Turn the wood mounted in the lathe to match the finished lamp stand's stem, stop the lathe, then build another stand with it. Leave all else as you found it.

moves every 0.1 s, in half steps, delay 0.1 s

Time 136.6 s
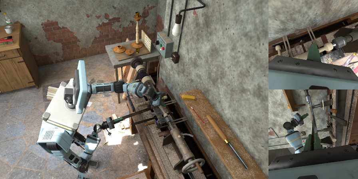C546 R475862511593491536508600503007e394902430 L564844528564576495476514404000e468827571

hold
hold
hold
R503500503
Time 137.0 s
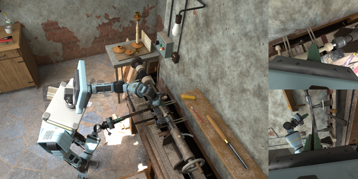C546 R475862511593491536508600504007e394902430 L564844528564576495476514404000e468827571

hold
hold
R504498501
hold
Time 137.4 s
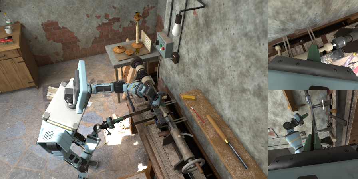C546 R475862511593491535508600504007e393903431 L564844528564576495476514404000e468827571

R504498501500500498500
hold
hold
hold
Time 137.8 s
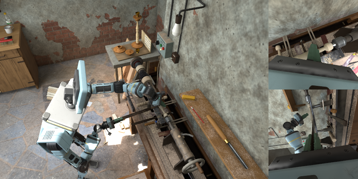C546 R475862511593491536509600503007e393903430 L564844528564576495476514404000e468827571

hold
hold
hold
hold
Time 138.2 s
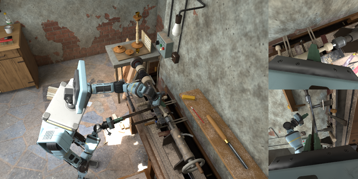C546 R475861511593491536508600503007e394902431 L564844528565576495476514404000e468827571

L504504501
hold
L500500500
R504498501
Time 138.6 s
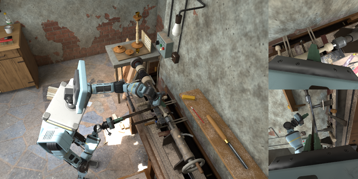C546 R475862511593491536509600504007e393903430 L564844528564576495476514404000e468827570

Re509496498
hold
hold
hold
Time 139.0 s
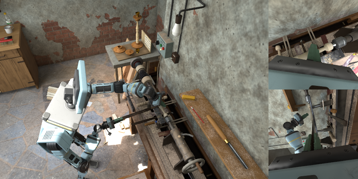C546 R475862511593491536509600503007e394902430 L564844528564576495476514404000e468827571

hold
hold
R502500500
R502500500
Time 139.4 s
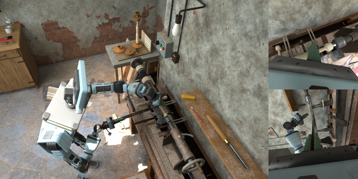C546 R475862511593491536509600504007e394902430 L564844528564576495476514404000e468827571

hold
R504500501
R502500500504500493500
hold
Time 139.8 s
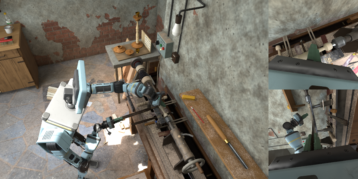C546 R475862511593491535509600504007e394902430 L564844528564576495476514404000e468827570

hold
hold
hold
hold
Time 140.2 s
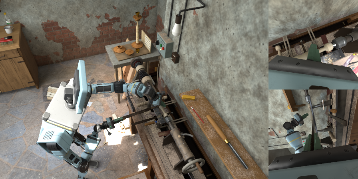C546 R475862511593491535508600504007e395902430 L564844528564576495476514404000e468827571

hold
R504498501501500494500 L500500500
R504500501499500496500
hold
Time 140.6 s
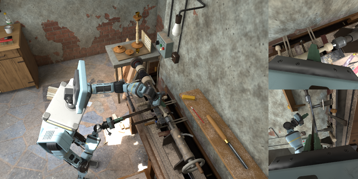C546 R475862511593491536509600503007e394902430 L564844528564576495476514404000e468827571

hold
hold
R504498501
hold
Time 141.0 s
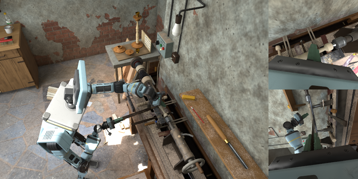C546 R475862511593490536509600503007e394902430 L564844528564576495476514404000e468827571

hold
hold
hold
hold
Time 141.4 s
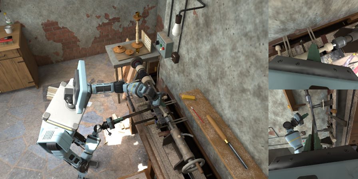C546 R476862511593490536509600503007e394902430 L564844528564576495476514404000e468827571

R504498501
hold
hold
R506500501501500496500
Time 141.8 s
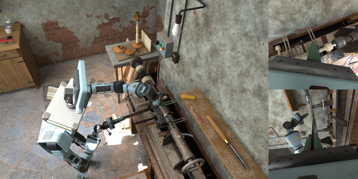C546 R475862511593490536509600503007e394902430 L564844528564576495476514404000e468827571

L500500502
hold
hold
L502502500
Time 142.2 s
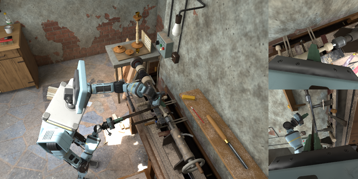C546 R475862511593490536509600503007e394902430 L564844528564576495476514404000e468827571

R506500501
hold
hold
R508498502501502496500
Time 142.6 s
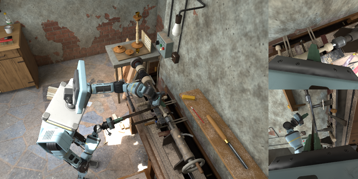C546 R475862511593490536509599504007e394902430 L564844528564576495476514404000e468827571

hold
hold
hold
hold
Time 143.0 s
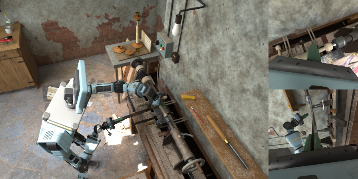C546 R475863511593489535510599504007e394902430 L564844528564576495476514404000e468827571

hold
R502500502
hold
hold
